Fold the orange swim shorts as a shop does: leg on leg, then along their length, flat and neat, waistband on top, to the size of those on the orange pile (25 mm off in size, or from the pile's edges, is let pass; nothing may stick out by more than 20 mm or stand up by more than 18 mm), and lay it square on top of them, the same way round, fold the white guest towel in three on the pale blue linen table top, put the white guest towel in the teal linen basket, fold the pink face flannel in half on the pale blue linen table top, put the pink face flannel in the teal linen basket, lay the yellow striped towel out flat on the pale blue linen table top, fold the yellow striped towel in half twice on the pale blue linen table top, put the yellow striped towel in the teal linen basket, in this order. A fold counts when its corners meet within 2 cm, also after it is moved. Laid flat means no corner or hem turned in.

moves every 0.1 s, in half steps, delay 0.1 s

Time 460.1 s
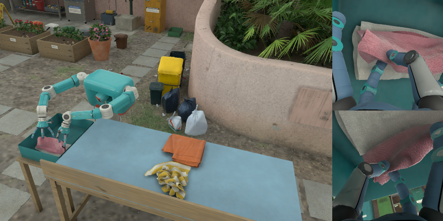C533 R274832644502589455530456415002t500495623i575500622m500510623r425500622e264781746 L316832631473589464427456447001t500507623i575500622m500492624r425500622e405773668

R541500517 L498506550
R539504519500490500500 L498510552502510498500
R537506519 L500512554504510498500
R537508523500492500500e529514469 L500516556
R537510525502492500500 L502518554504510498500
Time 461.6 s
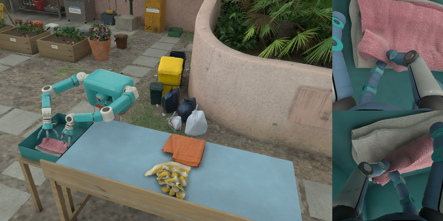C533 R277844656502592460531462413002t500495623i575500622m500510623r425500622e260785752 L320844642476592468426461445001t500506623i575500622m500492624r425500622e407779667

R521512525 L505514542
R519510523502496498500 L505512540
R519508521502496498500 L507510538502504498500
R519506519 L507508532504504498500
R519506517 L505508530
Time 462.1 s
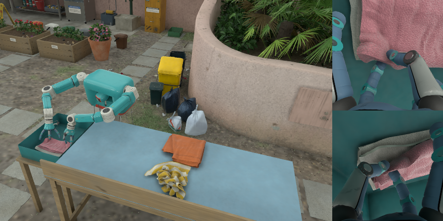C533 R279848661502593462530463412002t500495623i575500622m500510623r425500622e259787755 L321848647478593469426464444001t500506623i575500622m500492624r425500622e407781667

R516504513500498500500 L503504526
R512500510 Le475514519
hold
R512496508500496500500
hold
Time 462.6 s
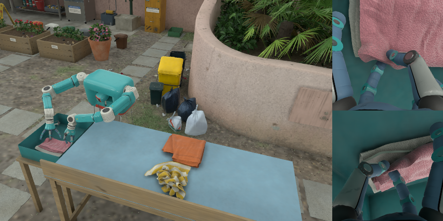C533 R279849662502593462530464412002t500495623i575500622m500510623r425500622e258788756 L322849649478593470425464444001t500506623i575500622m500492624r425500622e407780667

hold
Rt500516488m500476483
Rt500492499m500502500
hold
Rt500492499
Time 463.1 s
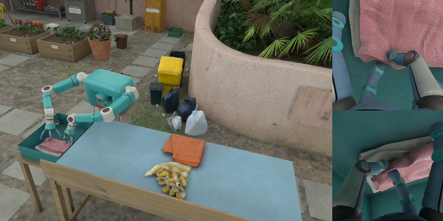C533 R279849662502593463531464412007t500490623i575500622m500510623r425500622e258787756 L322849649478593470425464444001t500506623i575500622m500492624r425500622e407780667

Rt500490499
Rt500489500
Rt500487501
Rt500486501
hold
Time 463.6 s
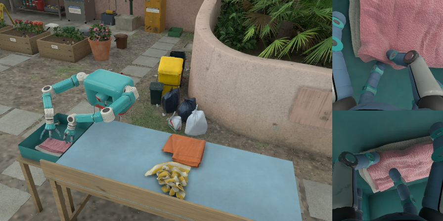C533 R279849662502593463531464412025t500474623i575500622m500512623r425500622e258787756 L322849649478593470425464444001t500506623i575500622m500492624r425500622e407780667

hold
hold
Rt500499500
Lt500492496m500519487
Lt500502500m500494500
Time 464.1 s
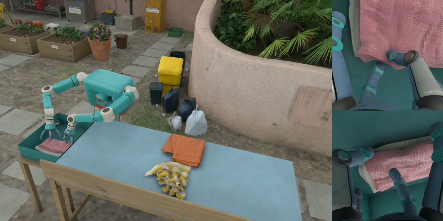C533 R279849662502593463531464412033t500466623i575500622m500512623r425500622e258787756 L322849649478593470425464444001t500506623i575500622m500492624r425500622e407780667

hold
Lt500501500m500494500
Lm500494500
Lm500494499
Lm500494499
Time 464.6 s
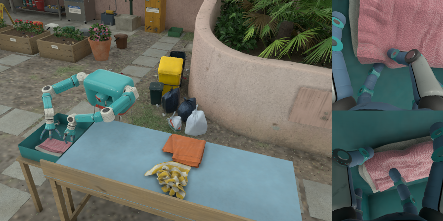C533 R279849662502593463531464412033t500465623i575500622m500512623r425500622e258787756 L322849649478593470425464444011t500509623i575500622m500484624r425500622e407780667

Lm500494499
Lm500493500
Lm500492500
Lm500492501
Lm500491501
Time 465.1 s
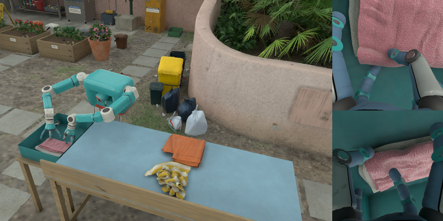C533 R279849662502593463531464412033t500465623i575500622m500512623r425500622e258787756 L322849649478593470425464444021t500509623i575500622m500475623r425500622e407780667

Lm500493500
hold
hold
hold
R510498508 L503500520
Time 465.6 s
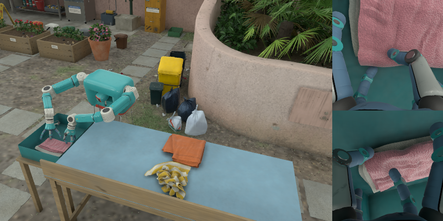C533 R279849662502593463531464412033t500465623i575500622m500512623r425500622e258787756 L322849649478593470425464444028t500509623i575500622m500467623r425500622e407780667

R512498512500498500500 L505500522
R512498516 L507498524500502500500
R512498516 L507496526
R511496518 L505496526
R513494518 L505494524500502498500
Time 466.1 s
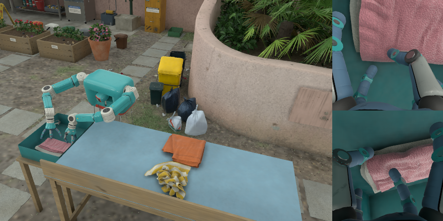C533 R280849664502593463531464412033t500465623i575500622m500512623r425500622e257787757 L322848651477593470425464444029t500509623i575500622m500467623r425500622e408780667

R511488518502500500500 L507488522502502498500
R511482516504500500500 L507482522504502498500
R510470514504498500500 L505470520504502496500
R508458514506498500500 L505460520506502496500
R508452512508498500500e521482459 L503454518506502496500
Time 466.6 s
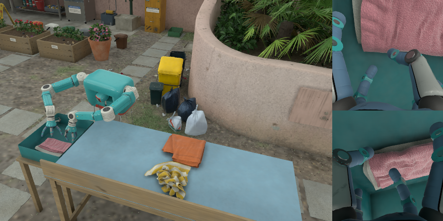C533 R281843667502594465531466411033t500465623i575500622m500512623r425500622e256785759 L323843653479594472425467443029t500509623i575500622m500467623r425500622e408778666

R510452508508498502500 L503452516508502494500
R508450504508498502500 L500452514508502494500
R508450500510498500500 L500452512508504494500
R510450498512496500500 L498450510510504492500
R512448496512496502500 L496448510510506492500
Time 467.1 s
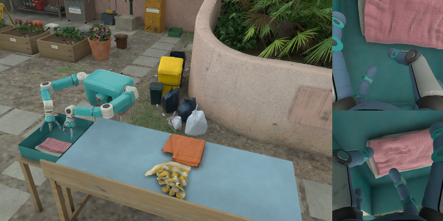C533 R281830667501596474530475408033t500465623i575500622m500512623r425500622e257777756 L323830653484596479423475441029t500509623i575500622m500467623r425500622e407771667

R512446494510494502500 L496448512508508494500
R514446490510494500500 L496448514508508494500
R514450492508494500500 L495452516508510494500
R518458493508492502500 L493458520506512494500
R520466495506492502500 L495468526504514496500
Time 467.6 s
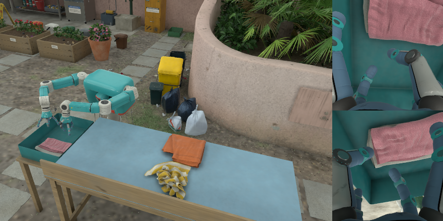C533 R280816663501599483531484406033t500465623i575500622m500512623r425500622e261769748 L322816649491599487422485440029t500509623i575500622m500467623r425500622e403764669

R522474497504492502500 L497476532502514498500
R522486503 L497488538500514498500
hold
hold
hold
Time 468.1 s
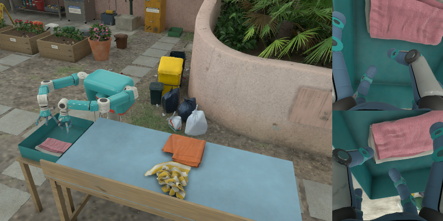C533 R279812661500599486531487406033t500465623i575500622m500512623r425500622e265766745 L321812647492599489422487439029t500509623i575500622m500467623r425500622e400762672

hold
hold
R526494509498490500500 L499494546
R528478509e539514461 L497478546498516502500e463514531
R528458509496490500500e543508461 L496458548e461508537
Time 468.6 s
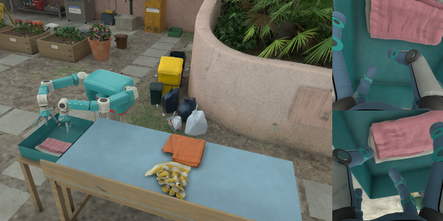C533 R279811661500599486531487406033t500465623i575500622m500512623r425500622e265766745 L321811647492599489422487439029t500509623i575500622m500467623r425500622e400761672

R530448511e547498461 L496448550498516502500e457496541
R532442511498488502500e551490458 L492440552496518502500e457484545
R534446509e549484460 L490442552496518504500e459476543
R534458509496488502500e547484463 L492454552e461478541
R532458507494488502500e547480465 L490450550496518504500e461472541
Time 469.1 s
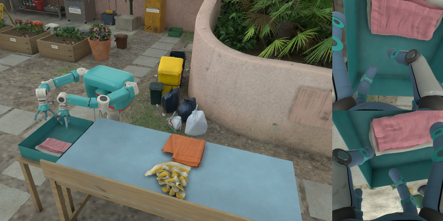C533 R279798661500599486531487406033t500465623i575500622m500512623r425500622e267763744 L321798648492599489422487439029t500509623i575500622m500467623r425500622e398758675

R532456505e549476464 L488448552e461468543
R534454507e549480462 L488446554494520506500e461468543
R534462507e549484462 L486454554494520508500e463472541
R534476505e547494465 L484466553e463480541
R534486505e543496467 Le465486537
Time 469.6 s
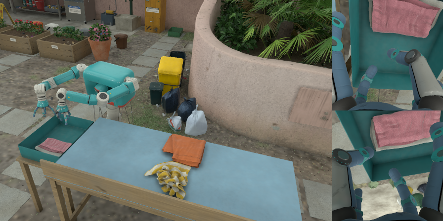C533 R279790661500599486531487406033t500465623i575500622m500512623r425500622e271759743 L321790647492599489422487439029t500509623i575500622m500467623r425500622e397752678

R536488505492486502500e537496467
hold
hold
hold
B499500503
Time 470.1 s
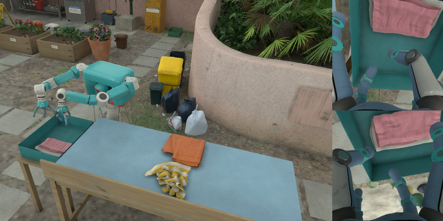C533 R279791661500599486531487406033t500465623i575500622m500512623r425500622e271760743 L321791647493599489422488439029t500509623i575500622m500467623r425500622e396753679

B498500509
B497500517
B496500526
R538482505 L488472552 B495500534
B494500544
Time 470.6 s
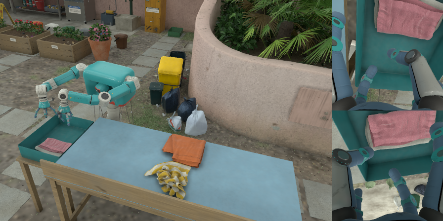C533 R284791658501599486535487407033t500465623i575500622m500512623r425500622e273760740 L327791646493599489424488436029t500509623i575500622m500467623r425500622e400753680

R538484505 B493500552
R538484507 L482474551 B492499559
B492499567
R538482511 L480472549492518508500 B491499574
L479472547 B489498579
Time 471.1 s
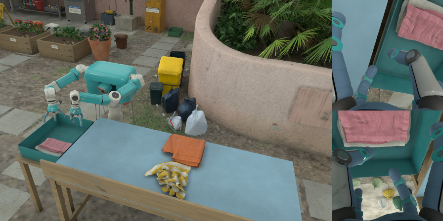C533 R307791646503599486549487414033t500465623i575500622m500512623r425500622e282760726 L351791641495599488435488425029t500509623i575500622m500467623r425500622e416753685

B488498583
B489501583
L476464549488526512500 B488502590
R529488519 L444454566484532511500 B488503594
L434450566482534511500 B490507594
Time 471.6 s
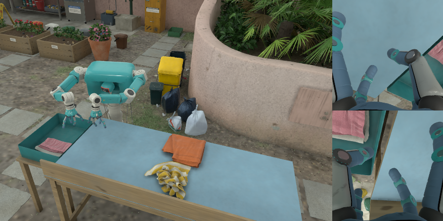C533 R346790636507599487571486431033t500465623i575500622m500512623r425500622e301759706 L391792641500599488461489409029t500509623i575500622m500467623r425500622e443755701

L444460552 B491510596
L442458550484530509500 B490512599
L432452550 B490515599
R517486521496490498500 L429458540484530505500 B489519600
R514498510 L441468528 B492523617
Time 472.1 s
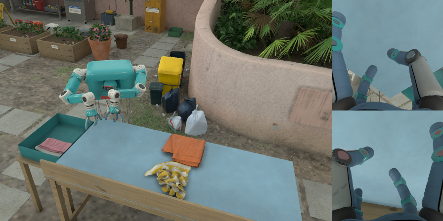C533 R382789638511599488587485454033t500465623i575500622m500512623r425500622e323759691 L420790656502599485481486403029t500509623i575500622m500467623r425500622e460755724

R532508489502500502500 L494486502492516504500 B501529606
R515538460508508506500 L521524477502502504500 B499530579
R457522463506512502500 L498520486508490500500 B499533568
L513506520504490500500 B499537562
R517484531 L527494537 B495542558
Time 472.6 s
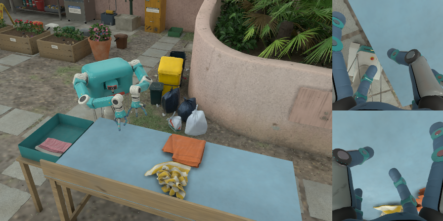C533 R437792645514599496598486488033t500465623i575500622m500512623r425500622e365758678 L465789677508599487518486403029t500509623i575500622m500467623r425500622e473754758

R506504500 L496500508498504502500 B491545562
R490510486 L478500495 B489544587
R508498508500500500500 L502500514498500500500 B490546590
L509502520 B491550582
L490498508500500500500 B492553568
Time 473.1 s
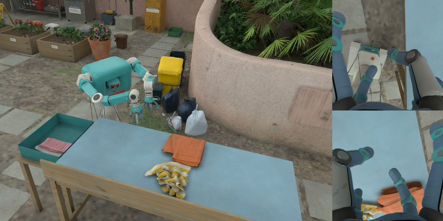C533 R466790662514599497599487508033t500465623i575500622m500512623r425500622e387758678 L488790700509599489539486409029t500509623i575500621m500467623r425500622e477754777

R498504496 L492500502 B493558549
R512512490 L518518503502496504500 B493560541
L522520509502494504500 B493560543
L504504510 B494561538
L496498508 B495564522
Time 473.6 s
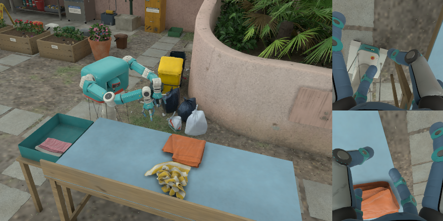C533 R487791678514599500596487526033t500465623i575500622m500512623r425500622e409757682 L503791720510599492556488418029t500509623i575500621m500467623r425500622e475752793

R502504498500502500500 L498504504 B496566501
B496567495
L488496506 B498566503
B505566508
B516566490
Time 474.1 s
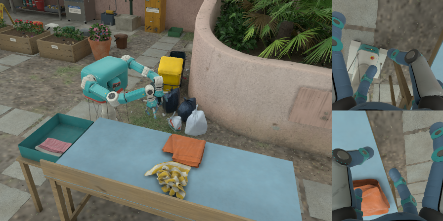C533 R493790683515599500594486530033t500465623i575500622m500512623r425500622e417757683 L507790725511599492560487421029t500509623i575500621m500467623r425500622e475752798

R502508492 B525565481
R494500498 L490498502500502498500 B534564478
L496500510 B542563477
B548562476
B554561476
